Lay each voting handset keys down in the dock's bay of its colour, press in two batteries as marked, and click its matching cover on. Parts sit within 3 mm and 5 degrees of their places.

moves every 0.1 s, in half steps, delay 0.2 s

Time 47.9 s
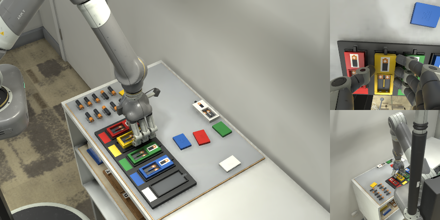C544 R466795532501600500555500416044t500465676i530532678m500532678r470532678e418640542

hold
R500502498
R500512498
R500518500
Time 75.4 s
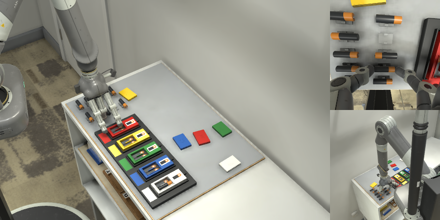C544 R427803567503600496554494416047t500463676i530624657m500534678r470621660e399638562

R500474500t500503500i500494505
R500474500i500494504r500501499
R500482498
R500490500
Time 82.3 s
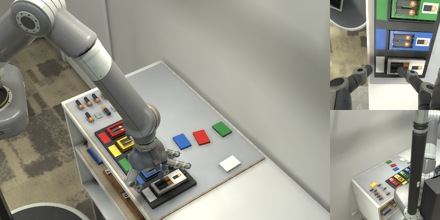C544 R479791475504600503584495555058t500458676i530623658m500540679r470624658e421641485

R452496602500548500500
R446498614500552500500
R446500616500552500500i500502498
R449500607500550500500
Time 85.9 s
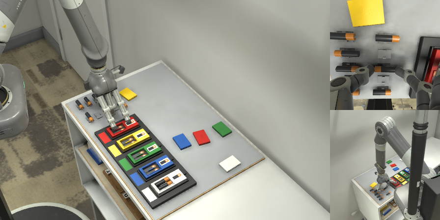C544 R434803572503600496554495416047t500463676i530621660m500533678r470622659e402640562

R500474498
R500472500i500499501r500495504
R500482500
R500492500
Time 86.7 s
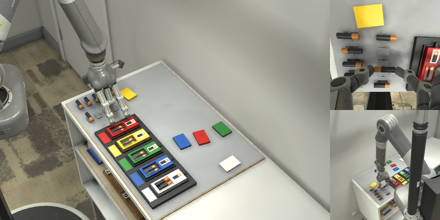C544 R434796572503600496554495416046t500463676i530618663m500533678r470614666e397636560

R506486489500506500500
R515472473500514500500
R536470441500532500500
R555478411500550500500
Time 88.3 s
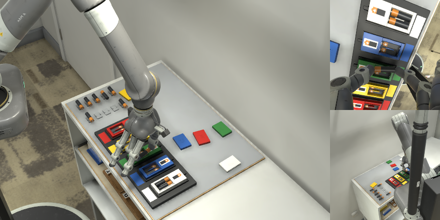C544 R477790500496600496424494435046t500463676i530618663m500533678r470614666e426645534

R512514479500512498500
R503506493
R502500498498500498500
hold
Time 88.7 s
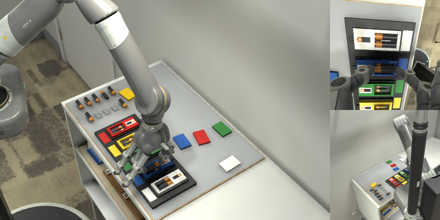C544 R480793493496600497417495445046t500463676i530618663m500533678r470614666e430649532

R500500502500500500500
hold
hold
R498508500502500498500
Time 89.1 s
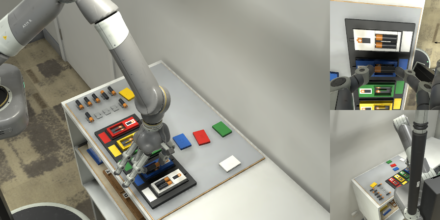C544 R481793493496600497417495445046t500463676i530618663m500533678r470614666e430649532

R496516503
R498516500
R500510500502500500500t500503500m500497500
R500508500t500501500m500499500
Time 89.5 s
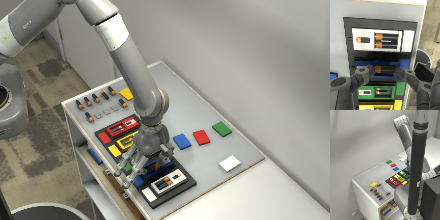C544 R480796493497600497417496445046t500464676i530618663m500533678r470614666e431650531

Rt500498500m500500499
Rt500496500m500501499
R498506500t500495500m500502499
Rt500494501m500503500
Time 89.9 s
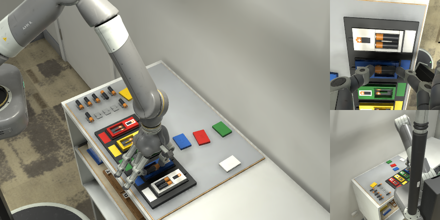C544 R480796493498600499417498445047t500464675i530618663m500535678r470614666e431650530

Rt500494501
Rt500493501
R500502500t500493501
R500490500t500492501
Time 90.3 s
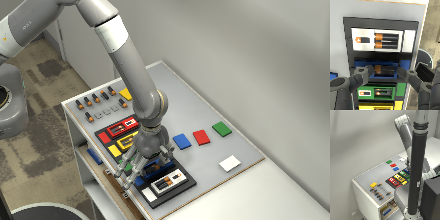C544 R480796493498600499416497445052t500462675i530618663m500538678r470614666e431650530

R505478503t500494501
R524478518498500502500t500500501i500503498m500501500r500504497
R542488529t500502500i500505496r500507494
R544500529498500502500t500503500i500505495r500509493
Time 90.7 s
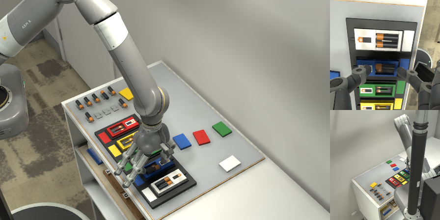C544 R481793494497600498416497445059t500456676i530618663m500538678r470614666e430649531

R532506520i500505495r500507494
R516512511
R503520504i500503498r500501499
R500520500t500501500r500504496
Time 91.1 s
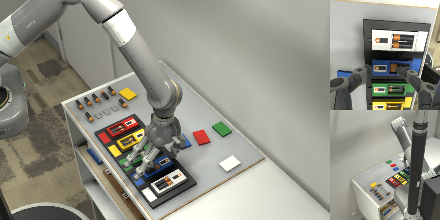C544 R490793499496600497417495445057t500458676i530622659m500538678r470623658e432653535

R500518500m500501501
R500518502r500504496
R502512502m500501502r500504496
R500494500
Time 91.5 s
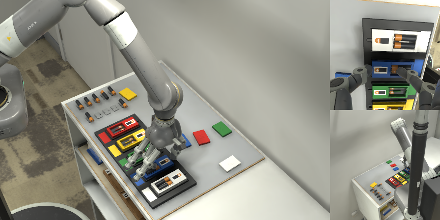C544 R489796499495600497416494445057t500458676i530625657m500539677r470622660e434656536

R500480500502500498500
R500476500
R498482500
R500490498
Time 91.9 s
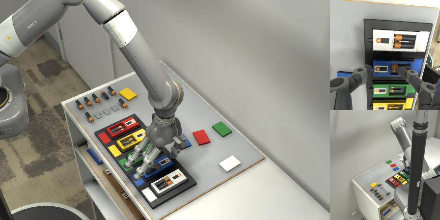C544 R490793499496600497416495445058t500458676i530625657m500540678r470622660e433654536

Rr500505496
hold
Rr500503497
R498500502
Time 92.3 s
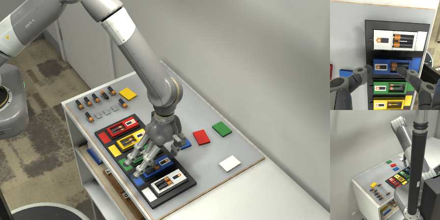C544 R490791499496600497416495445058t500458676i530625657m500539679r470624657e431652536

R488498512500492500500
R472494525500482500500
R446492547500468500500
R425494567500454500500
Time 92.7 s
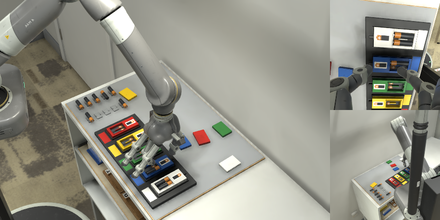C544 R487791502496600497420495440058t500458676i530625657m500539679r470625656e429650537

R416498574498448500500
R414500575498448500500
R414500575500448502500
R414500575500448502500e450464507
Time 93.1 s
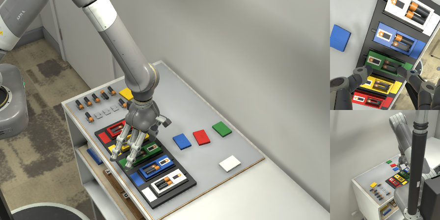C544 R471790516498600495444495417058t500458676i530625657m500539679r470625656e421642540

R416500574500448500500
R416500574500448502500
R414500575500448502500
R414500573500448502500
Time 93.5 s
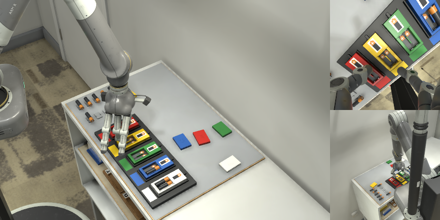C544 R450790535500600495487495401058t500458676i530625657m500539679r470625656e406632544

R416500572500450502500
R416502572500450500500
R418512572500450500500
R424524565500454502500
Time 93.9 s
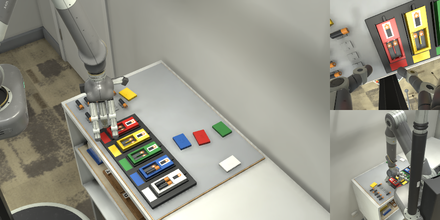C544 R434790549502600495523494403058t500458676i530625657m500539679r470625656e398629548

R449532544500468502500
R474530523500484502500
R488520510502494502500
R496510503502498500500
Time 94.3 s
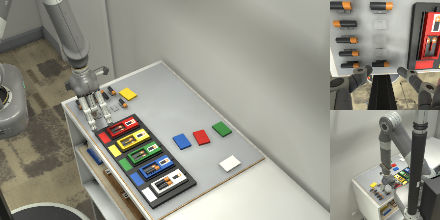C544 R420795562503600495550494414058t500458676i530625657m500539679r470625656e392631556

hold
hold
hold
R500514500500498500500
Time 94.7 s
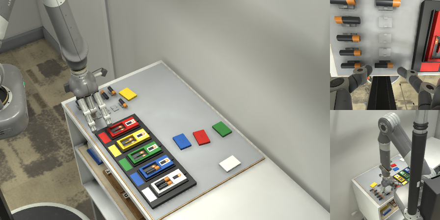C544 R419798562503600495552494415058t500458676i530625657m500539679r470625656e394633558

R500528500500496500500
R502526500
R502514500t500505500m500495500
Rm500494500
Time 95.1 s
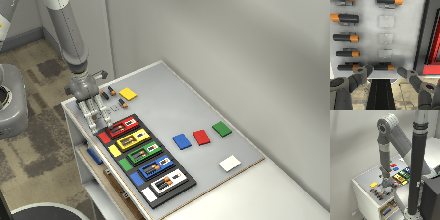C544 R419801562503600495553494416058t500458676i530625657m500539679r470625656e397635559

Rt500505500
Rt500506500m500494500
Rt500506500m500494500
R500500500t500502499m500497499r500499501
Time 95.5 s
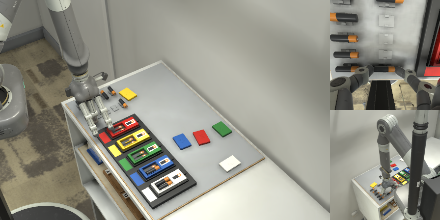C544 R419802562503600495553494416048t500463676i530625657m500534679r470625656e399636560

R500498500t500502499i500497502m500495498r500495504
R500490500i500495504r500493506
R500482500i500494505r500493506
R500474498i500493505m500496499r500494505
R500472498i500493505r500495504
